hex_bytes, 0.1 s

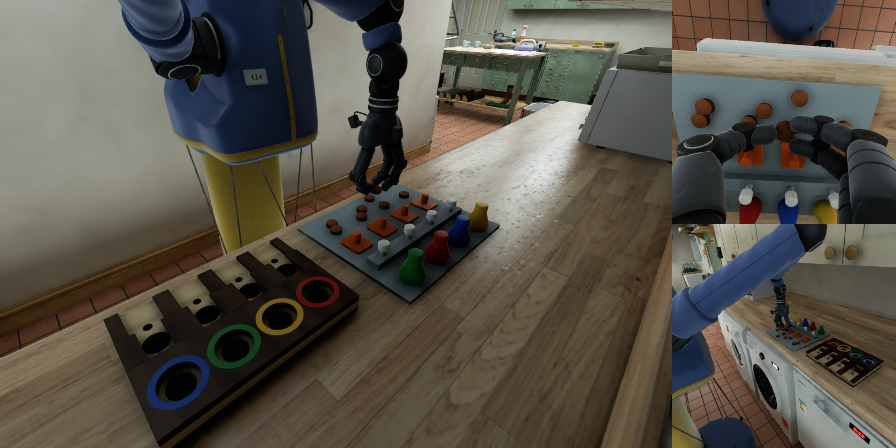R 95 339 678, 0 100 1, 72 0 69, 14, tips 0 -20 159, 15 16 160, -15 17 161. Camera 1310, 0 54 84, 100 -1 0

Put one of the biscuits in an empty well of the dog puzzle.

7CB6E3802800800800FFA8008008008007F27F6800800800
